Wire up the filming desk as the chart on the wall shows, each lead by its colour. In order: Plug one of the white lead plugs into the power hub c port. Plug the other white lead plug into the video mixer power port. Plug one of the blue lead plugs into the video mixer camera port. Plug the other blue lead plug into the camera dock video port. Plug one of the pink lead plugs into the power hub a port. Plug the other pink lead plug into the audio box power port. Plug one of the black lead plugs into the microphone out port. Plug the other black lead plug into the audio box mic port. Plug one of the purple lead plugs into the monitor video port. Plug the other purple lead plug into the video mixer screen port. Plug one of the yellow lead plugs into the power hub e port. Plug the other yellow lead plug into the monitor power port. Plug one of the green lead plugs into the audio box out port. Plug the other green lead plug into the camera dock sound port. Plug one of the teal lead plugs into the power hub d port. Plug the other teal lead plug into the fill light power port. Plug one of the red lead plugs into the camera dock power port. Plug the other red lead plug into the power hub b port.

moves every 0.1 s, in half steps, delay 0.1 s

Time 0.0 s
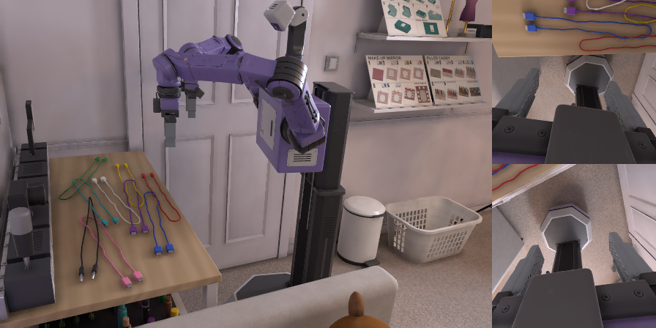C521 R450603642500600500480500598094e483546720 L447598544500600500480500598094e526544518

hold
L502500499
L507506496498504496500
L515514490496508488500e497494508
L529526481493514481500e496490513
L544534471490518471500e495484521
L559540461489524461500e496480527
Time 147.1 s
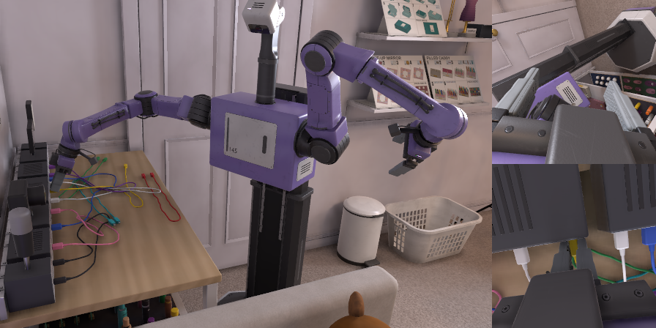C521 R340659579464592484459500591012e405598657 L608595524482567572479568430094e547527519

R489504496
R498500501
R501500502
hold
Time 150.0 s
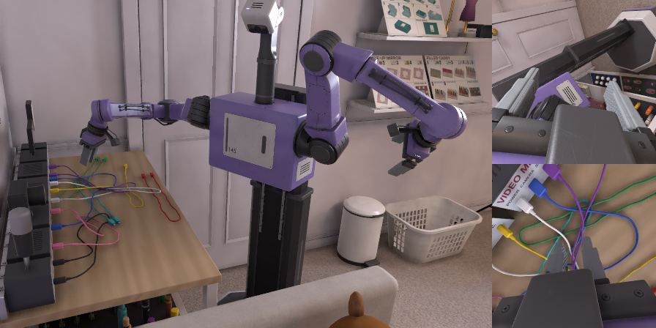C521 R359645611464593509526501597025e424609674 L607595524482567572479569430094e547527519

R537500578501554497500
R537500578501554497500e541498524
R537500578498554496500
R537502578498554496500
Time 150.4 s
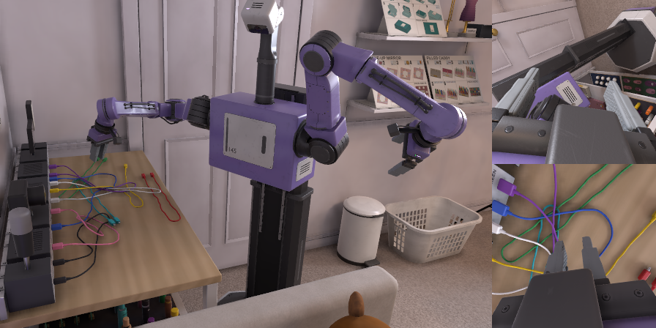C521 R364645623469593518552500586025e430608678 L607595524482567572479569430094e547527519

R537502578499554498500
R536504576499554498500
R538506575499556498500
R538508575499556498500e548484520
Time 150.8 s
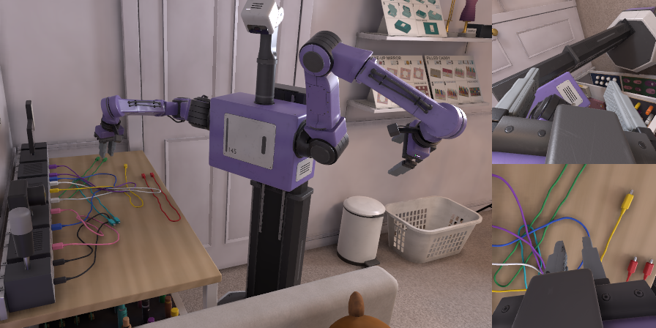C521 R370646634476594525573501568025e437607682 L607595524482567572479569430094e547527519

R538512575499556498500e550486519
R538518575499554498500e551490517
R538524575499552498500
R537528573497544499500e554480513
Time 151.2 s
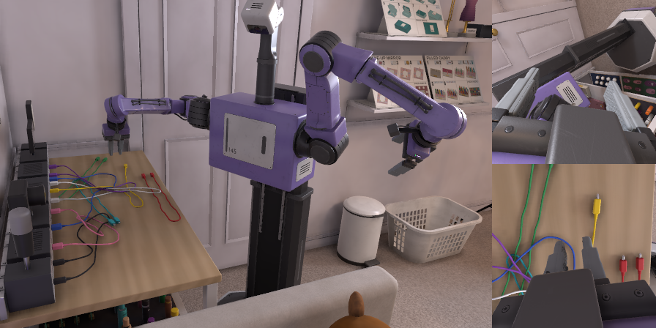C521 R375648645485594530589500545025e445605685 L607595524482567572479569430094e547527519

R534528568499534498500
R527524554499522498500
R517514534
hold
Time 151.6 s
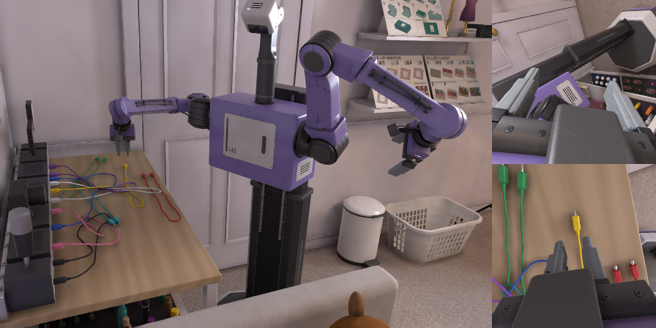C521 R380652655491595531596500528025e453603687 L607595524482567572479569430094e547527519

hold
hold
hold
R497524508
R495546516e506512499
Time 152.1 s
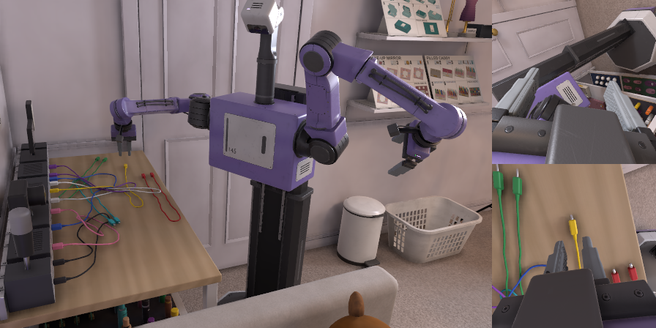C521 R381652656492595531596500527025e455603687 L607595524482567572479569430094e547527519

R492568524e507502501
R493576526e501482502
R494570523501500502500e500468504
R496556518e495466503
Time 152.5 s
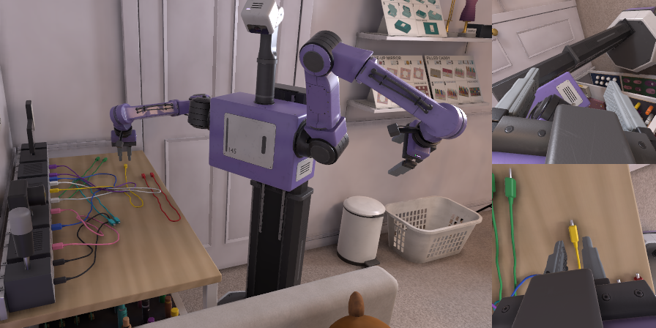C521 R380660659492595531596499527025e455604687 L607595524482567572479569430094e547527519

R496536513e494474501
hold
hold
R500502500
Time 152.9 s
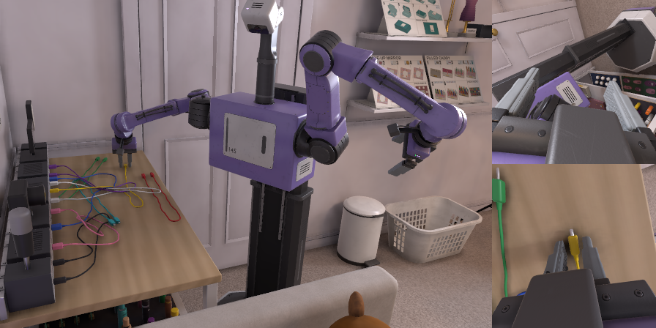C521 R379667661491594532596500527025e454599687 L607595524482567572479569430094e547527519

hold
hold
R500500500500500500475
hold
hold
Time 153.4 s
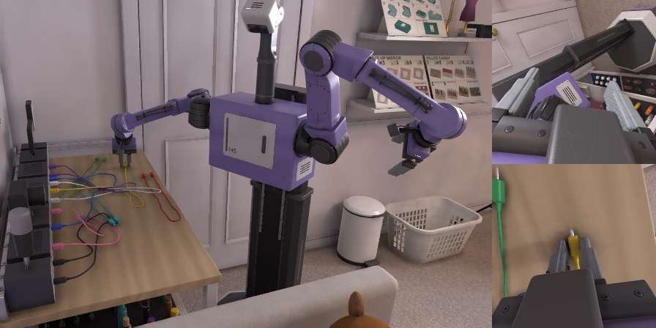C521 R379667661491594532596500527012e454599687 L607595524482567572479569430094e547527519

hold
R500490500
R497472499
R492446497500496500500
R487420496500488500500
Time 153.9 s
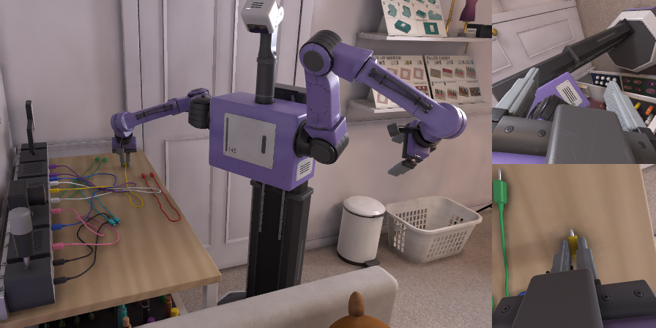C521 R379666661491594532596500527012e454598687 L607595524482567572479569430094e547527519

R479408495500478500500e504482503
R472410494500464500500e503494501
R461426490500454500500e492510497
R449442488500448500500e486516498
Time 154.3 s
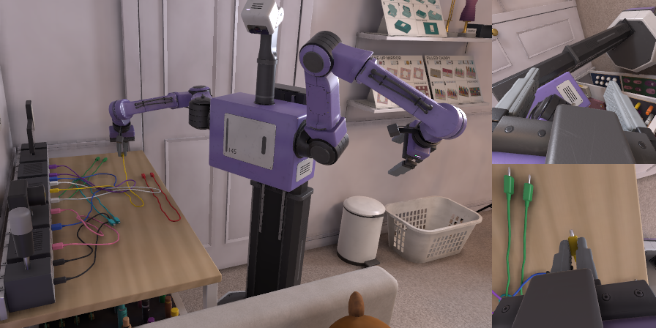C521 R376653661487594530593500538012e455596688 L607595524482567572479569430094e547527519

R438460484500446500500e470526493
R431476483500446500500
R428486482500446500500
R426494482500446500500 L500500500
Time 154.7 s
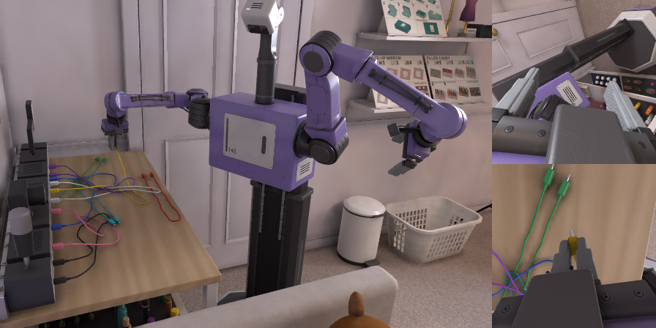C521 R367647658480595525579500562012e451599687 L607595524482567572479569430094e547527519

R426496482500444500500
R425498480500444500500
R425498480501444502500
R425500480501446502500e458528483
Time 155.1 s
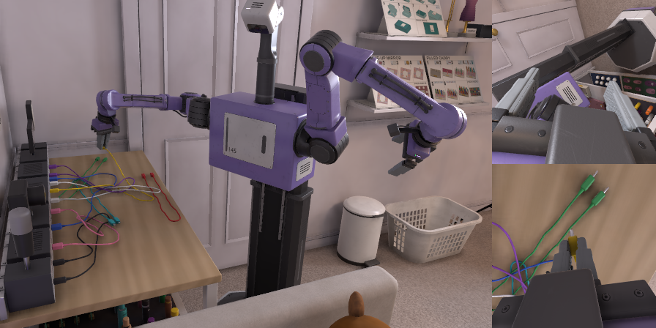C521 R356646656474595519558500581012e445602685 L607595524482567572479569430094e547527519

R425498480501446502500
R425498480500446500500
R427498479500444500500
R427498479500444500500
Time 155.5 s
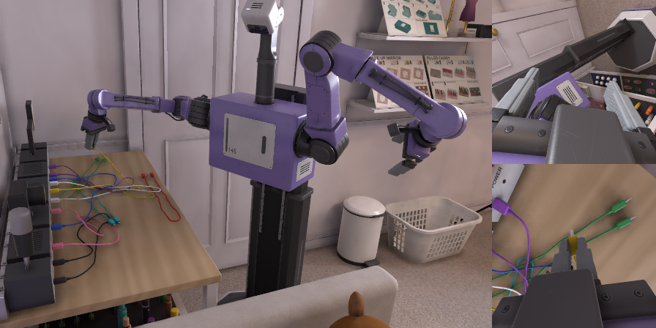C521 R345646653470595511534500594012e438606682 L607595524482567572479569430094e547527519

R427498479499444503500
R427498481499446503500
R429500480499446503500
R429502480501446502500
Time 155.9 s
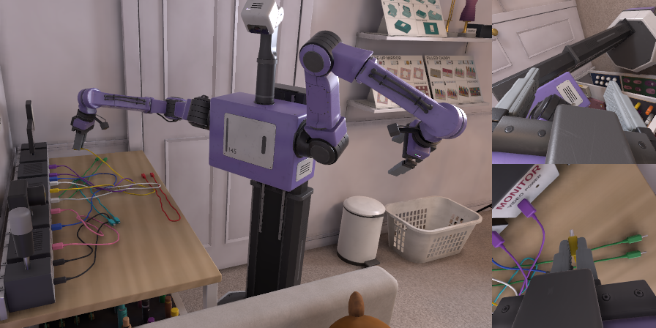C521 R334646650468595501505500600012e430607679 L607595524482567572479569430094e547527519

R431510479501444502500
R433520478500444500500
R440536479500448500500
R448554481500454500500e458500465
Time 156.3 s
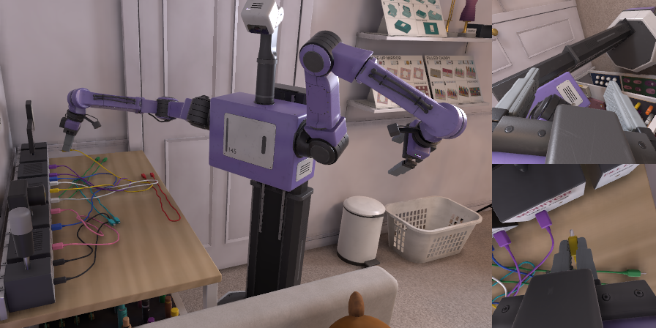C521 R324648646469595492477500597012e422606674 L607595524482567572479569430094e547527519

R459566485501466502500
R471566488
R483552493501490502500
R492532497
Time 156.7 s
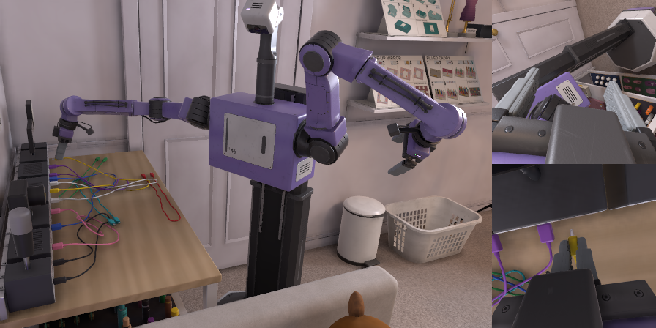C521 R317657644471595487460500592012e416606669 L607595524482567572479569430094e547527519

hold
hold
hold
hold
R494502496500498500500
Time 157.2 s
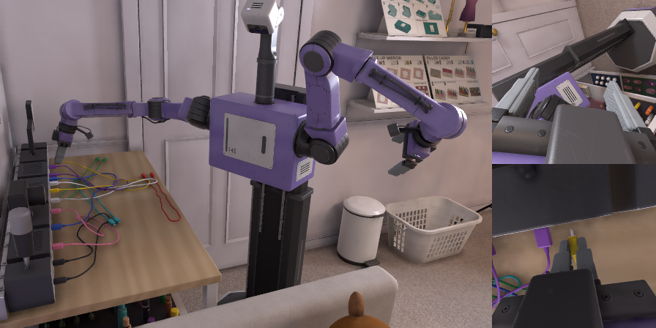C521 R317660644470595487460500591012e415606668 L607595524482567572479569430094e547527519

R490502494498498501500
R485502492
R482502491
R482500491
